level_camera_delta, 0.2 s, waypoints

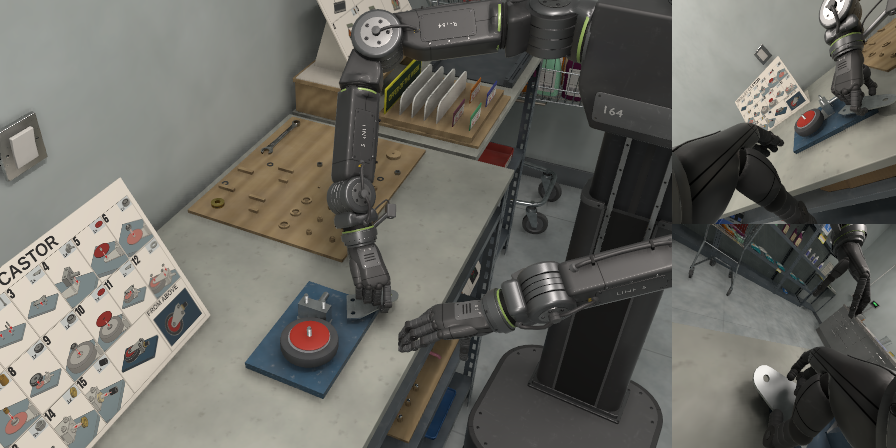R 72 913 955, 0 100 0, 35 0 -94, 25, tips 13 14 91, 13 66 91, 5 37 57, -9 34 51, -18 34 46. L 152 822 761, -29 96 3, 95 29 -11, 81, tips 13 10 103, 18 -89 104, 3 -90 105, -11 -90 102, -24 -88 86. Base. Camera 938, 0 61 79, 100 0 0

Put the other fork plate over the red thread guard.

R500490501496511499485t500504499i500496499m500500500r500500500l500500500 L500500500 B500500500
